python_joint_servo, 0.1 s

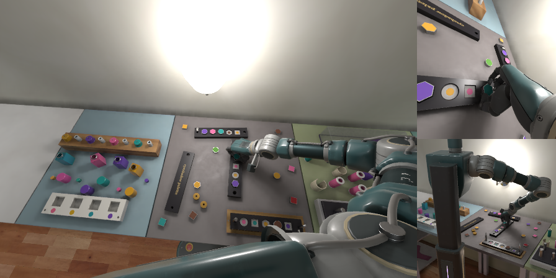R joints 47 61 -94 96 52 -15 9, 440 -203 19, 0 0 -100, 72 70 1, 13, tips 17 28 106, 18 67 108, 7 45 63, -10 42 56, -22 42 51. Torso joints 826. Base. Camera 121 -17 753, 52 -9 -85, -17 -99 0
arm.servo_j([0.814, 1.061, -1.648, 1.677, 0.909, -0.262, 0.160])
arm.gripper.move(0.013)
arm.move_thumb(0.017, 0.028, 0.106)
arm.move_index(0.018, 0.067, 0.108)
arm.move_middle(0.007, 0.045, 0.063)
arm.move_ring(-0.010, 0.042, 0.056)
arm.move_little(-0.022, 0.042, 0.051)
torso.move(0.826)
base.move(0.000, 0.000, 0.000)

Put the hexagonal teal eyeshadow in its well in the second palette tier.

arm.servo_j([0.808, 1.056, -1.647, 1.668, 0.907, -0.256, 0.159])
arm.gripper.move(0.014)
arm.move_thumb(0.017, 0.026, 0.106)
arm.move_index(0.018, 0.068, 0.108)
arm.move_middle(0.007, 0.045, 0.064)
arm.move_ring(-0.010, 0.041, 0.056)
